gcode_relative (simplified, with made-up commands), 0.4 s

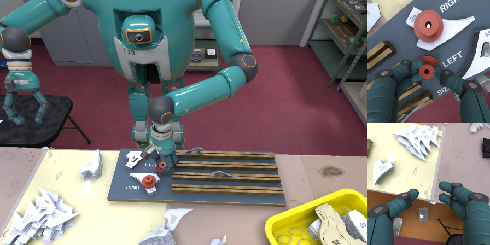R 434 -321 187, 54 0 -84, 22 -96 14, 33, tips 0 -26 145, 12 25 146, -12 25 147. L 506 99 56, 8 -6 -100, -60 -80 0, 14, tips 0 15 144, 12 -16 146, -12 -16 146. Base. Camera 913 195 716, -67 -4 -74, -4 100 -1

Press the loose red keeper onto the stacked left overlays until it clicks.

T1 G91 G1 X0.0 Y0.0 Z0.0 A0.0 B0.0 C0.0 S33.6
T2 G91 G1 X-6.1 Y-19.8 Z36.8 A0.6 B-0.7 C0.0 S0.0
